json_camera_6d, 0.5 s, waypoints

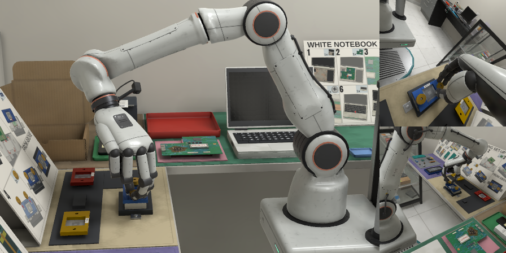R -127 144 1466, 0 95 31, 63 24 -74, 18, tips 21 45 176, 34 83 178, 9 85 177, -14 57 90, -30 56 81. Base. Camera 648, 1 -95 -31
{"arm": {"position": [-0.127, 0.144, 1.466], "rotation": [0.779, -0.192, 0.597, 0.627, 0.241, -0.741], "gripper": 0.018, "thumb": [0.021, 0.045, 0.176], "index": [0.034, 0.083, 0.178], "middle": [0.009, 0.085, 0.177], "ring": [-0.014, 0.057, 0.090], "little": [-0.030, 0.056, 0.081]}, "base": [0.000, 0.000, 0.000]}

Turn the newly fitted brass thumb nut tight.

{"arm": {"position": [-0.126, 0.144, 1.466], "rotation": [0.999, 0.018, -0.029, -0.033, 0.308, -0.951], "gripper": 0.003, "thumb": [0.023, 0.054, 0.174], "index": [0.033, 0.078, 0.176], "middle": [0.009, 0.081, 0.176], "ring": [-0.014, 0.058, 0.083], "little": [-0.030, 0.058, 0.075]}, "base": [0.000, 0.000, 0.000]}
